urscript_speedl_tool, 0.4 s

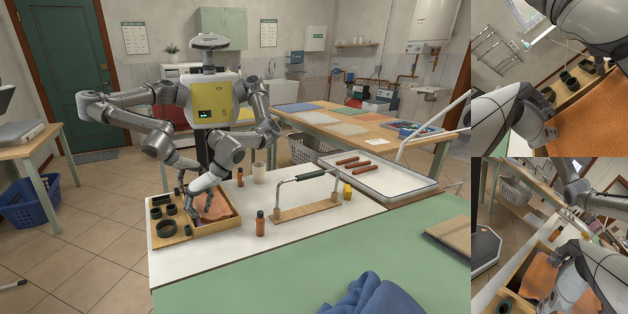R -182 484 816, 3 100 1, 94 -3 35, 78, tips 11 4 135, 26 99 137, 7 97 136, -11 96 133. L -136 484 660, -3 100 -1, 93 3 36, 22, tips 15 -32 134, 25 -70 136, 6 -69 135, -11 -69 131. Base. Camera 1344, -1 41 91, 100 3 0

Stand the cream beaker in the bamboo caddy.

speedl(in_tool([0.000, 0.000, 0.000, 0.00, 0.00, 0.00]), a=5) # right
rq_move(45) # right
set_thumb([-0.001, 0.005, 0.003]) # right
set_index([-0.001, 0.003, 0.001]) # right
set_middle([-0.003, 0.003, -0.001]) # right
set_ring([0.000, 0.011, -0.001]) # right
speedl(in_tool([0.000, 0.000, 0.000, 0.00, 0.00, 0.00]), a=5) # left
rq_move(190) # left
set_thumb([0.001, -0.007, -0.001]) # left
set_index([-0.001, 0.007, 0.001]) # left
set_middle([-0.002, 0.009, 0.000]) # left
set_ring([0.000, -0.007, 0.000]) # left
set_base([0.000, 0.000, 0.000])
